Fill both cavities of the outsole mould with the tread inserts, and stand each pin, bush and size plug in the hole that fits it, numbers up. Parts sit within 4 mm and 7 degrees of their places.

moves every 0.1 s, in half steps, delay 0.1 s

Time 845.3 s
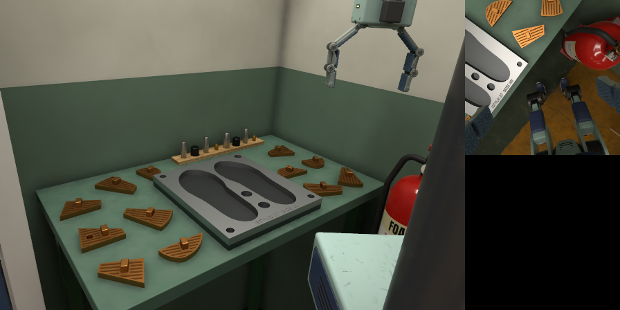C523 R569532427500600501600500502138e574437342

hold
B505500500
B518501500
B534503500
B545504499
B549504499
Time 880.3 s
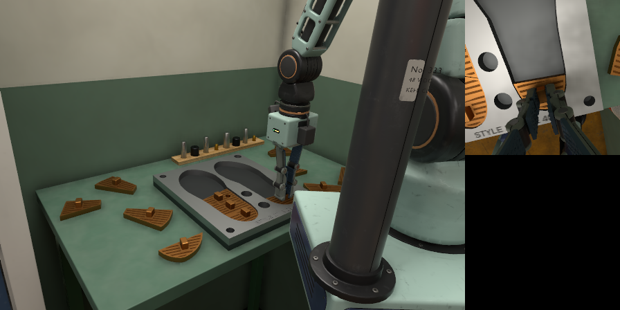C523 R534593427500600500578500563012e558446393

R501504498
hold
R500502500500498500500
hold
R500504500500500500510
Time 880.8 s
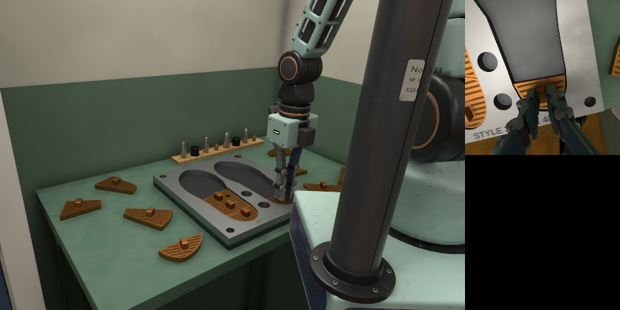C523 R534594427500600501578500563012e558446393

R500504500500500500508
hold
hold
R501498498
R500488500
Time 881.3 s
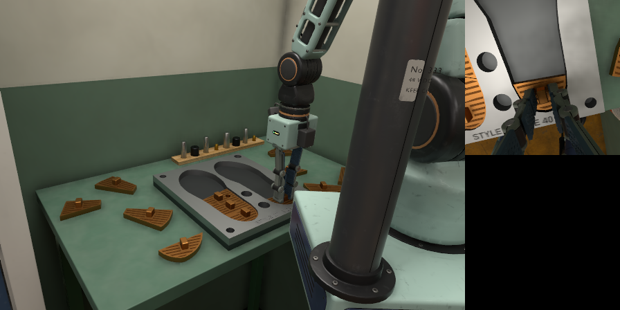C523 R534594427500600501577500563021e558446394

R502476501
R507464505500504500500
R513460511500508500508
R531472526500518500500
R549490541500528500500
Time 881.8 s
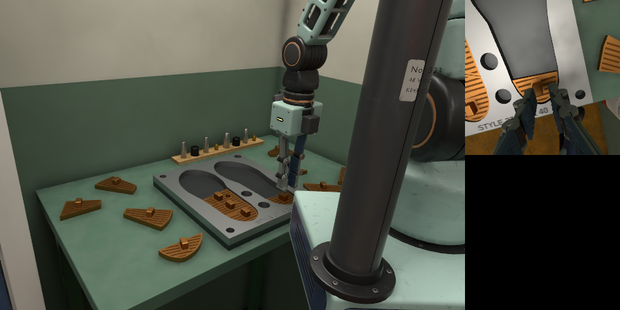C523 R536586429500600501580499560023e561443388

R566498554500536500500
R574500561500540500500
R576500561500542500500
R572500558500540500500
R563502550500534500500
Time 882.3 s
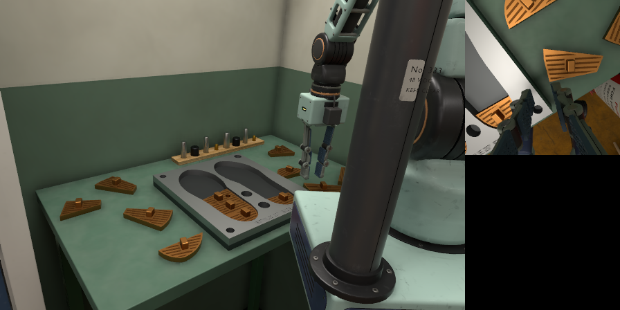C523 R554586444500600501596500528029e567444392

R548504539501524498500
R528514523501516498500
R509524510
R501524503
R499518502
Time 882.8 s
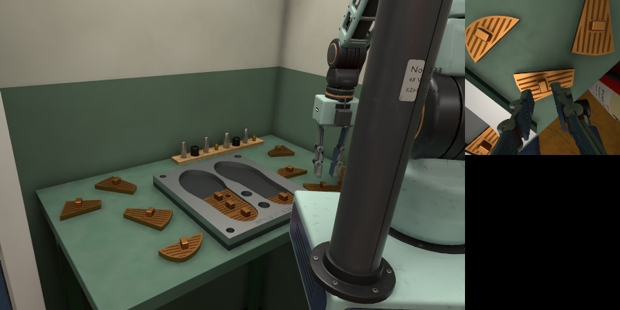C523 R563589451500600500599500512029e570448399

hold
R501502498
hold
R500500500
hold
R500508500
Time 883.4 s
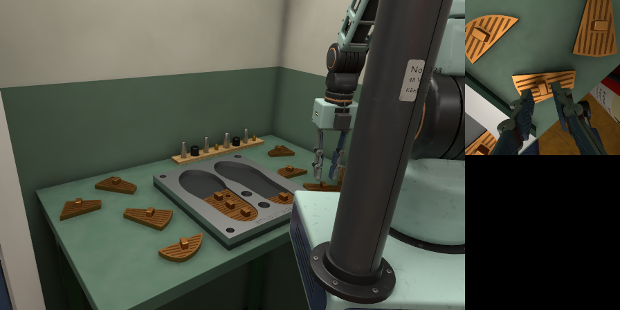C523 R563591451500600501599500512029e570449401

R502514501502502501500
R502522501
R503524499
R501522498
R500514500
